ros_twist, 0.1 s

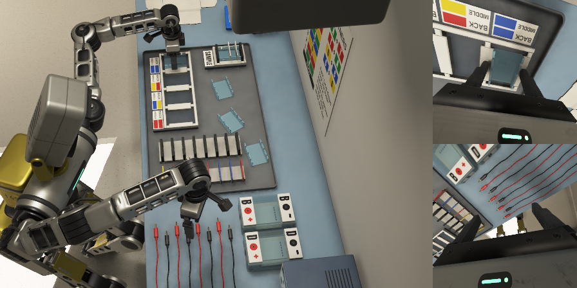R 490 -44 242, 0 0 -100, 0 -100 0, 110. L 178 632 47, 0 0 -100, -39 92 0, 69. Base. Camera 728 -671 1559, -16 54 -83, 96 29 0

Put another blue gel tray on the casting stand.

right_twist: {linear: {x: 0.000, y: 0.000, z: 0.000}, angular: {x: 0.00, y: 0.00, z: 0.00}}
right_gripper: {position: 0.110}
left_twist: {linear: {x: 0.001, y: -0.001, z: 0.038}, angular: {x: 0.00, y: 0.00, z: 0.00}}
left_gripper: {position: 0.069}
cmd_vel: {linear: {x: 0.000, y: 0.000}, angular: {z: 0.00}}
